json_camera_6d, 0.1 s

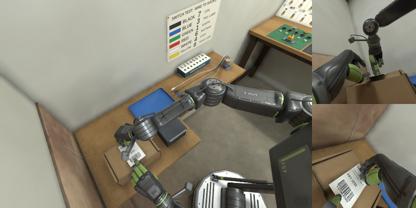R -132 180 690, 2 63 78, -89 -34 30, 4, tips 15 37 124, 24 58 125, 6 54 124, -10 40 66, -22 39 59. L -70 233 611, -56 -45 69, 37 61 70, 12, tips 17 -27 125, 15 -64 126, 7 -44 73, -10 -41 66, -22 -39 59. Base. Camera 758, -7 -59 -81
{"right": {"position": [-0.132, 0.180, 0.690], "rotation": [-0.453, 0.699, -0.553, -0.891, -0.342, 0.298], "gripper": 0.004, "thumb": [0.015, 0.037, 0.124], "index": [0.024, 0.058, 0.125], "middle": [0.006, 0.054, 0.124], "ring": [-0.010, 0.040, 0.066], "little": [-0.022, 0.039, 0.059]}, "left": {"position": [-0.070, 0.233, 0.611], "rotation": [0.737, -0.654, 0.172, 0.374, 0.607, 0.702], "gripper": 0.012, "thumb": [0.017, -0.027, 0.125], "index": [0.015, -0.064, 0.126], "middle": [0.007, -0.044, 0.073], "ring": [-0.010, -0.041, 0.066], "little": [-0.022, -0.039, 0.059]}, "base": [0.000, 0.000, 0.000]}

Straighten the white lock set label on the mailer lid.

{"right": {"position": [-0.130, 0.184, 0.697], "rotation": [-0.455, 0.700, -0.551, -0.890, -0.338, 0.305], "gripper": 0.007, "thumb": [0.016, 0.037, 0.124], "index": [0.024, 0.058, 0.125], "middle": [0.007, 0.061, 0.128], "ring": [-0.010, 0.040, 0.066], "little": [-0.021, 0.039, 0.060]}, "left": {"position": [-0.047, 0.245, 0.598], "rotation": [0.723, -0.666, 0.184, 0.375, 0.602, 0.705], "gripper": 0.018, "thumb": [0.015, -0.020, 0.124], "index": [0.015, -0.073, 0.126], "middle": [0.007, -0.043, 0.074], "ring": [-0.010, -0.041, 0.066], "little": [-0.021, -0.039, 0.059]}, "base": [0.000, 0.000, 0.000]}
